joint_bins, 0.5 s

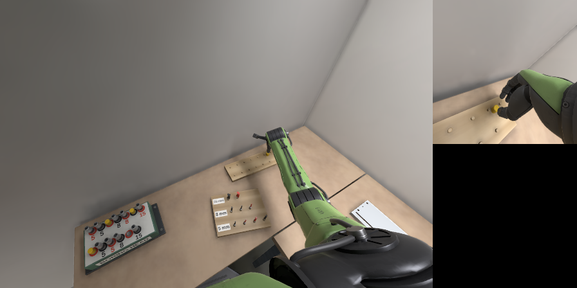R joints 24 27 66 -62 41, 585 -458 74, 1 -2 -100, 69 -72 2, 20, tips 15 29 125, 24 64 125, 6 64 125, -10 40 66. Torso joints 823. Base. Head -17 49. Camera 126 -23 755, 63 -20 -75, -30 -96 0

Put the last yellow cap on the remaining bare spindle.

131 124 101 156 120 52 128 128 128 128 128 128 128 128 128 128 128 128 128 128 128 128 128 128
